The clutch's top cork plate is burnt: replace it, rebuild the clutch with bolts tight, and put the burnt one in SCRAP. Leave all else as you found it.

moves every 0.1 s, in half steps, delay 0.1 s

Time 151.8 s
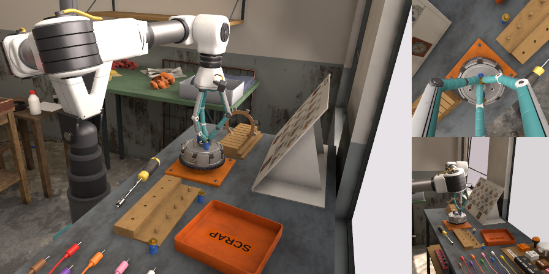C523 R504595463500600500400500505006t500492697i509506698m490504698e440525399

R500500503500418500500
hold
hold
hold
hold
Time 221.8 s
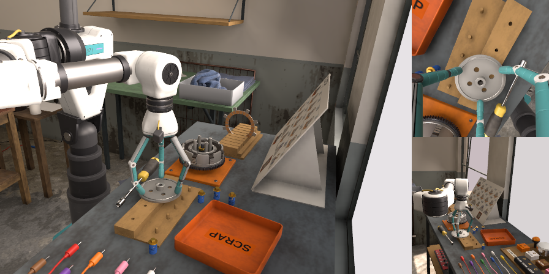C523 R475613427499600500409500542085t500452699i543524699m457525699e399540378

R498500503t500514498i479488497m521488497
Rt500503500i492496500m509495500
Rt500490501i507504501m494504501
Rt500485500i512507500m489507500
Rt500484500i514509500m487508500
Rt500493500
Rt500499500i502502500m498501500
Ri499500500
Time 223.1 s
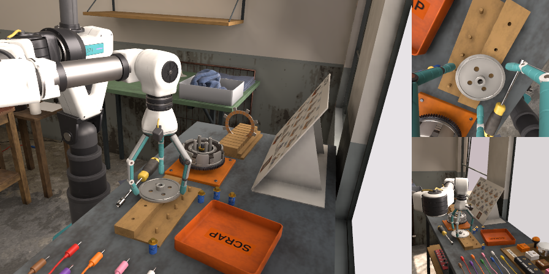C523 R475612427500600500409500542114t500437699i555532700m445532700e398540378

R505438514
R511426529500498500500
R520416546500496500500e539458512
R533420568e564452522
R545442595499496502500
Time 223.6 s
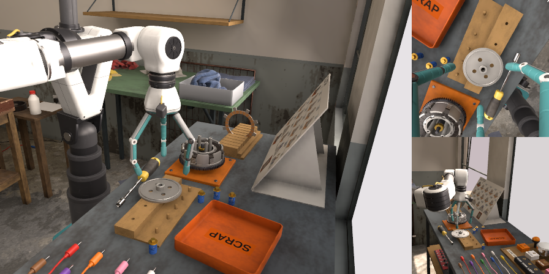C523 R477599431500600500409500541114t500437699i555532700m445532700e402535379

R556468617500494503500
R562488629
R564496633502494501500e623486560
R563498635e618486566
R557500625500496500500e605486566
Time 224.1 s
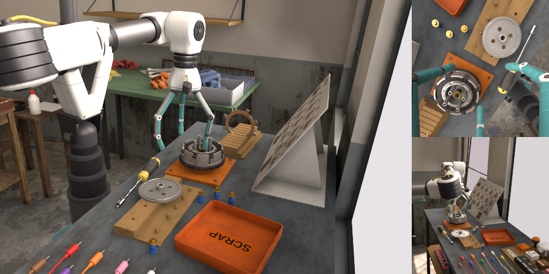C523 R489593454498600500407499538114t500437699i555532700m445532700e424528388

R548504605500496500500
R532512573
R517520541
R505520516
hold
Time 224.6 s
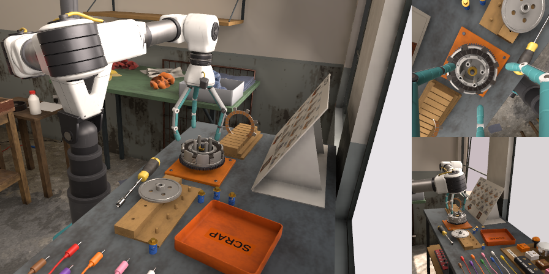C523 R497596471498600500407498536114t500437699i555532700m445532700e441526399

R499504502501500498500
hold
hold
hold
Rt500495501i501500500m499500500
Rt500496501
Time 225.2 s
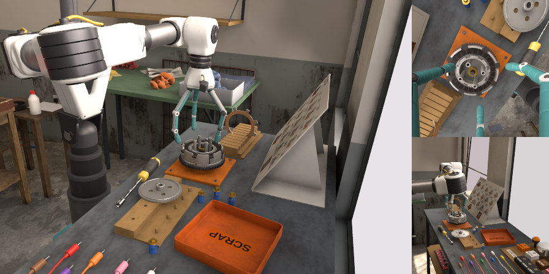C523 R497597471499600500407498536114t500437699i555532700m445532700e441528399

Rt500496501
Rt500496501
Rt500495501
Rt500495500
Rt500494500
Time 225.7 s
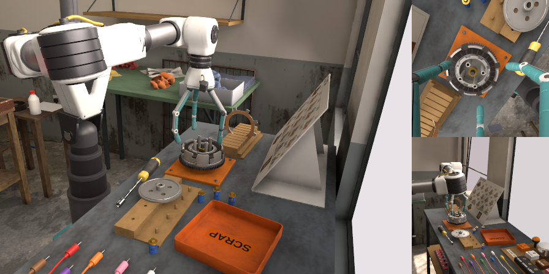C523 R497597471499600500407498536121t500428701i556532700m444532700e441528399

Rt500494500
Rt500495500
Rt500495500
Rt500495500
Rt500495500
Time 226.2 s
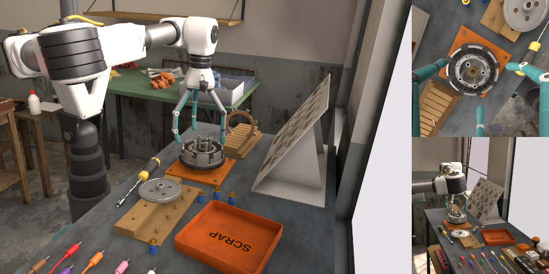C523 R497597471499600500407498536127t500418701i556532700m444532700e441528399

Rt500495499
Rt500494499
R499504504t500495499
R499514504t500496500
R498528503t500496500
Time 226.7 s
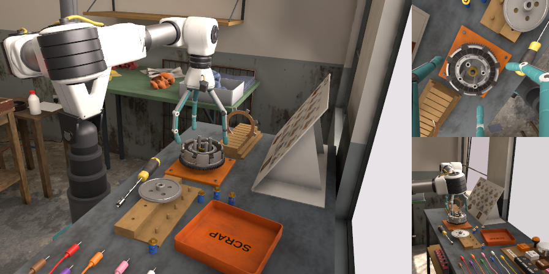C523 R497597471499600500407498536133t500410700i556532700m444532700e441528399

R499538502t500496499
R499540502t500494499
R499534502t500495499
R500524503500500500500
hold
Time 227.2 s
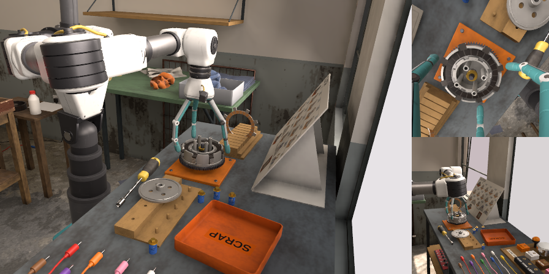C523 R497604471498600500407498536139t500401699i556532700m444532700e442532399

hold
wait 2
Rt500499498i490494500m510495500
hold
Rt500501500i491495500m509495500
Rt500506501i489495500m509495500
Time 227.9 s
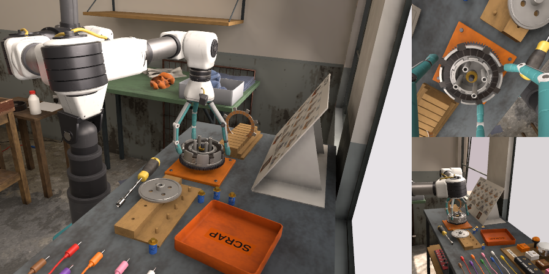C523 R497606471498600501407498536131t500401697i551529700m450529700e442533398

Rm510494500
Rt500504501i489495500m510494500
Rt500507502m510494500
Rt500508502i489495500
Rt500508502m511494500
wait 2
R498496503
R498494503
R498492503
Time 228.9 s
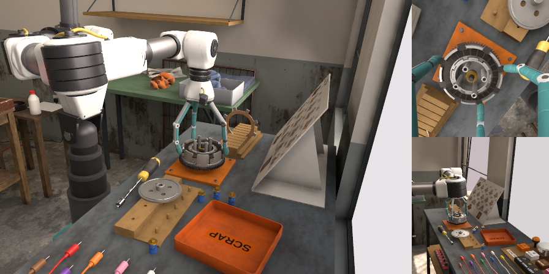C523 R497605471498600501407498536126t500407698i550530700m451529700e442533398

R498488503
R498482503
R499474502
R500464503e494480498
R500456503e494470501
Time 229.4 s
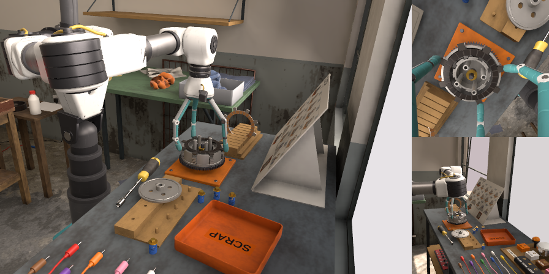C523 R497602471498600501407498536126t500407698i550530700m451529700e441532398

R499452504e496472502
R498452499e493476499
R502462481e483486489
R507470455500502500500
R514482417500506500500
